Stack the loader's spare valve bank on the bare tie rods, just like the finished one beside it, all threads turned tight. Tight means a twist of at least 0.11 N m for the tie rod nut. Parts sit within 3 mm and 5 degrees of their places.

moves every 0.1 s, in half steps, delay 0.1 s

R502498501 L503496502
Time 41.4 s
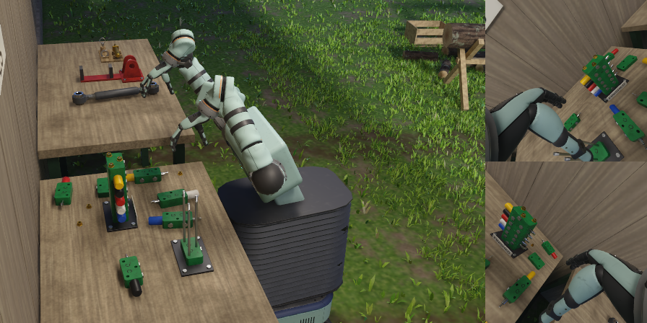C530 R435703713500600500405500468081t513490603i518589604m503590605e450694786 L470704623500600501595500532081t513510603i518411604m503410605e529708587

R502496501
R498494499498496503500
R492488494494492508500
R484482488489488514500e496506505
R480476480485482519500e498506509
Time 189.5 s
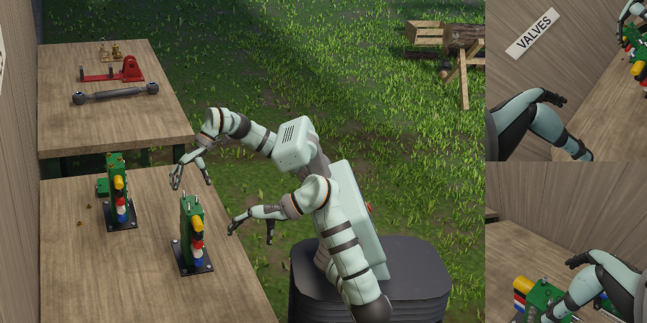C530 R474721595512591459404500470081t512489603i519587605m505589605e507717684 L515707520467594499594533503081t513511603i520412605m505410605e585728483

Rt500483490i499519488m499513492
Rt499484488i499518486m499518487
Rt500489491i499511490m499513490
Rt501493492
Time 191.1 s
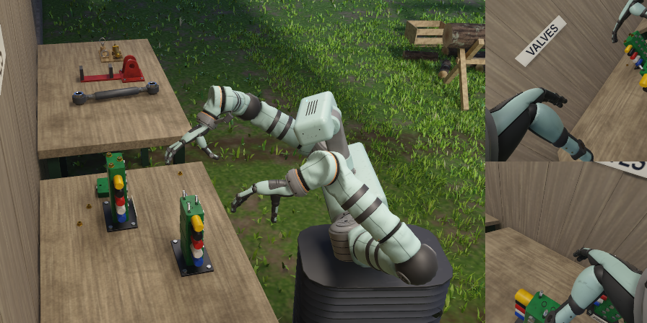C530 R475703595511591459405498470081t513469589i518610590m503610591e515697683 L517690520466594499594534503081t513511603i520412605m505410605e608697491

R497494503 L497490503500500498500e519448514
L498500500e506478509
hold
hold
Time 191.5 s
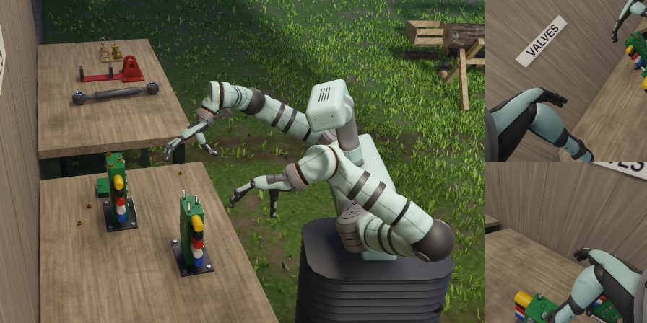C530 R474701595512590459405499470081t513469589i518610590m503610591e516693683 L516687520467594499594533503081t513511603i520412605m505410605e613686495

hold
R507492503
B502495504
L503496503 B505487512
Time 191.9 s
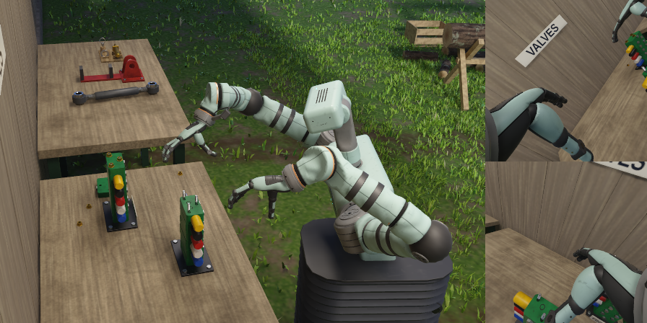C530 R474701595512590459405499470081t513469589i518610590m503610591e516693683 L515687520467594499594533503081t513511603i520412605m505410605e613686495

B509477520
B513468527
B516460534
B519454541
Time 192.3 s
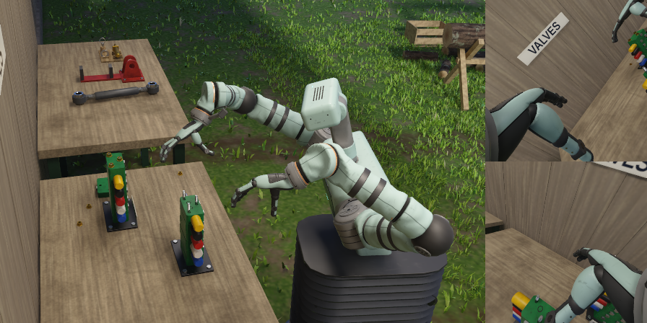C530 R471701596514591460406499465081t513469589i518610590m503610591e508694687 L517688523467594497594533508081t513511603i520412605m505410605e615686504

B522448546
B525443550
B526440552
B527439554
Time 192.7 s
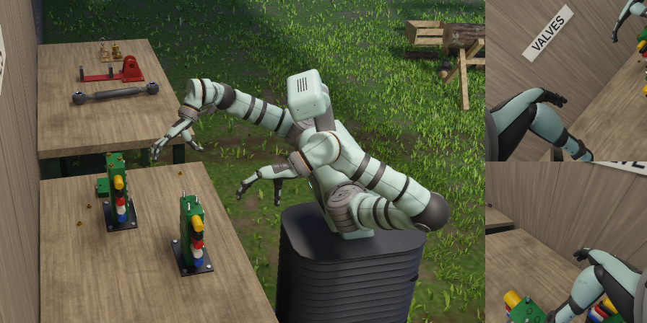C530 R464701598520591462412499452081t513469589i518610590m503610591e488694693 L520687532468594493592533521081t513511603i520412605m505410605e620686526

B527439554
B526440553
B525442551
B523446547
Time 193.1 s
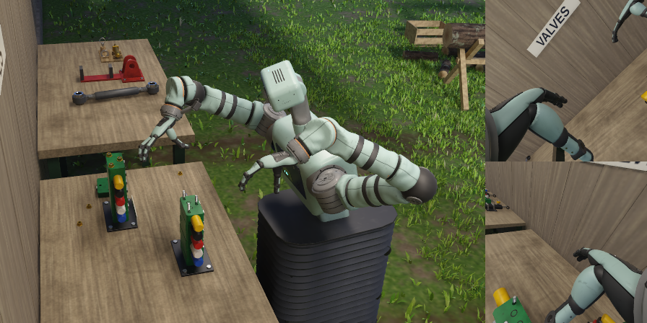C530 R455701599526590466421499439081t513469589i518610590m503610591e464693696 L520687544469594487587533536081t513511603i520412605m505410605e621686554

B520452542
B517458537
B515465530
B511474523
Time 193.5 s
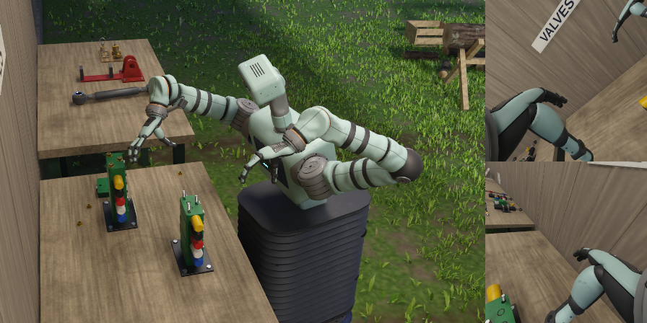C530 R448701599530590469430499429081t513469589i518610590m503610591e444693696 L520687553472594483582533547081t513511603i520412605m505410605e619686576

B507483515
B503492507
hold
hold
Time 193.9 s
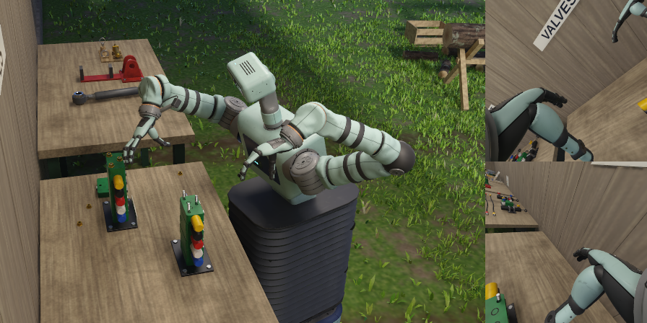C530 R445701599532590471434499425081t513469589i518610590m503610591e436693696 L519687556472594482579533551081t513511603i520412605m505410605e617686585

hold
hold
hold
hold
